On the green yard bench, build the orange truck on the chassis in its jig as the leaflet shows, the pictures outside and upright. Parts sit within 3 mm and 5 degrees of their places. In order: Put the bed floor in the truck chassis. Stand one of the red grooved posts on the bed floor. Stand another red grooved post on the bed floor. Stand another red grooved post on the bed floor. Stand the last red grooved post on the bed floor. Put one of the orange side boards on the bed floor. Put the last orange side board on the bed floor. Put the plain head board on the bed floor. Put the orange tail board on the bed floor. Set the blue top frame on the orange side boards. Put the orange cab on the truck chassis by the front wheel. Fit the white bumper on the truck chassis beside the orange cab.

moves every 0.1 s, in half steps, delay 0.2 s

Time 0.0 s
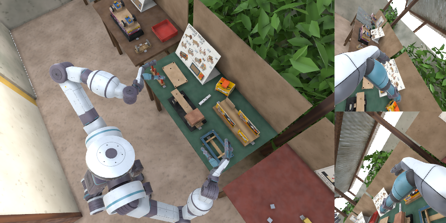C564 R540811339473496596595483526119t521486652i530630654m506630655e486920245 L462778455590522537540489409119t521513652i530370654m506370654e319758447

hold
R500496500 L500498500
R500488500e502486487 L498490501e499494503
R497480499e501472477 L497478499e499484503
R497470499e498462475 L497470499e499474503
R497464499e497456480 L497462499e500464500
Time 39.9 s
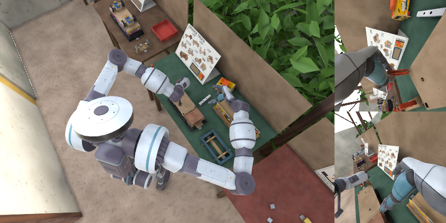C564 R550836439428565524532500595079t521490653i522625654m508554593e568807287 L489859484460563566417505445001t522456653i524426654m509445579e395772473

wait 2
L500508500499500503500
L500512500t502489497i502511497
L500510500t501496499i501504499
Lt500501500i500499500
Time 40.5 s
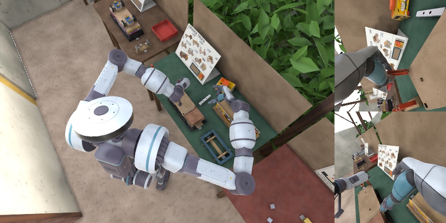C564 R550836439428565524532500595079t521490653i522625654m508554593e568807287 L489860484459563566417504445001t522456653i524426654m509445579e396773473

hold
Lt500501500
Li499499500
Lt500503500i499497500
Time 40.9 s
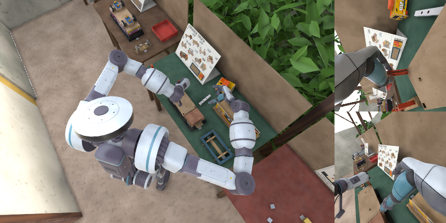C564 R550836439428565524532500595079t521490653i522625654m508554593e568807287 L489861484459563566417504445004t521458653i524424655m509445579e396774473

Lt500507500i499494500m500501503
Lm500500505
Li500498500m500503507
L501498497t500502500i500499500m500501508
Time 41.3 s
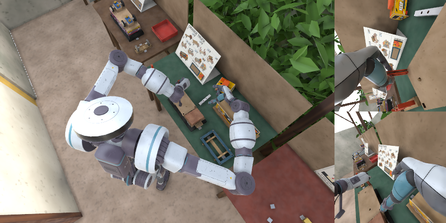C564 R550836439428565524532500595079t521490653i522625654m508554593e568807287 L489861484459563566417504445012t521464653i523418655m509445582e396774473

L505484490t500504500i499497500m500500506
L513468481i499497500m500498505e512478498
L516454473m500500503e518470496
L518452471m500500503e518472496
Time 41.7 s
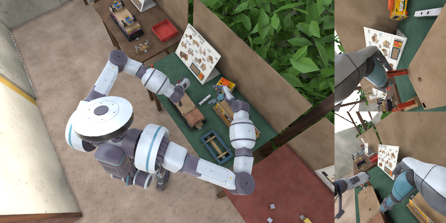C564 R549836439428565524531500595079t521490653i522625654m508554593e568807287 L490857482459563566417504445017t521468653i523415655m509446590e397772473

L512470479
hold
hold
hold
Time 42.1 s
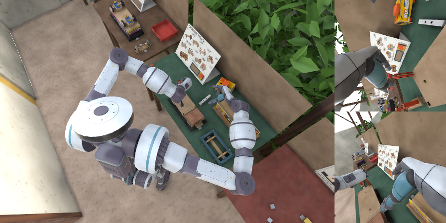C564 R550836438428564524532500595079t521490653i522625654m508554593e568807287 L493851478459563566417504445018t521469653i522415655m509446593e399768472

L501478502496498501500t500502501i500498500
L501454502491494503500
L500428506482490504500t500502500e487460504
L498418507473486507500e483456506
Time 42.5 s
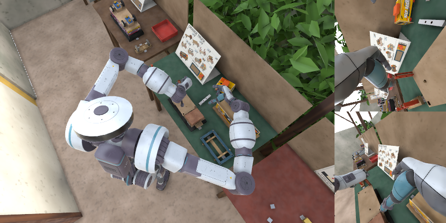C564 R550836439428565524532500595079t521490653i522625654m508554593e568807287 L493846478457565563418501443020t521470654i522413655m509446593e398766473

L496416512460486507500e471464508
L492430513451486504500e459480510
L487446519445488500500e451496512
L486458520442492496500e447510512
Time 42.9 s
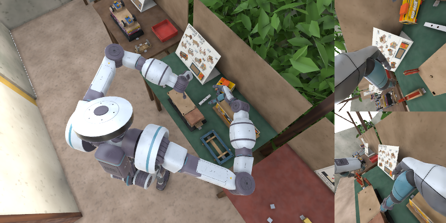C564 R550836438428564524532500595079t521490653i522625654m508554593e568807287 L492831479449576540424482438022t521471653i523413655m509446593e393759474

L480472523442494492500e441526513
L475478527445494487500e436534511
L470492531446494482500e429546509
L466498537446494478500e426552506
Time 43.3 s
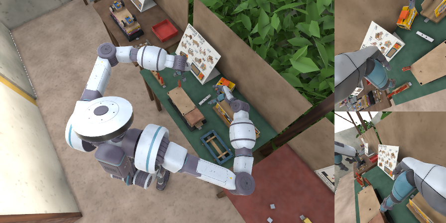C564 R550836439428565524532500595079t521490653i522625654m508554593e568807287 L488825482452588504425462446022t521471653i523413655m509446593e381763477

L459510541449494473500
L453520548452492470500
L445528555454492465500
L434536562457490462500
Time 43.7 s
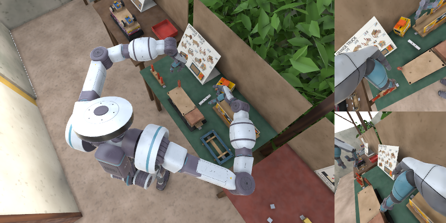C564 R550836439428565524532500595079t521490653i522625654m508554593e568807287 L482825487467590473421458456022t521471653i523413655m509446593e365775477

L422548570461488458500e394588474
L416556575466484456500
L408566577472482455500
L403574575477480457500
